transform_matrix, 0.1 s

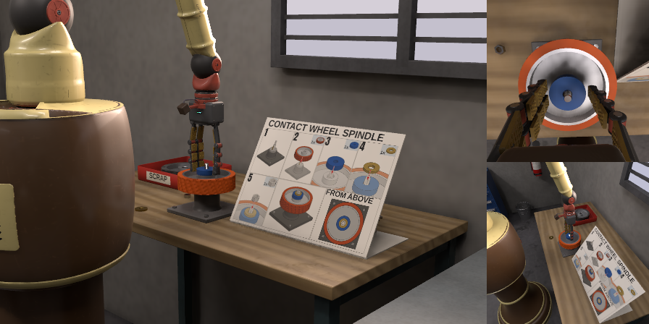R 498 -160 132, 0 0 -100, -37 -93 0, 63. Base. Camera -1100 -894 512, 91 36 -21, 36 -93 0
matrix: 0.930 -0.367 -0.005 0.498 -0.367 -0.930 0.004 -0.160 -0.006 -0.002 -1.000 0.132; gripper: 0.063
base: 0.000 0.000 0.000

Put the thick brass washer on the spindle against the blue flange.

matrix: 0.930 -0.367 -0.004 0.499 -0.367 -0.930 0.003 -0.160 -0.004 -0.001 -1.000 0.132; gripper: 0.067
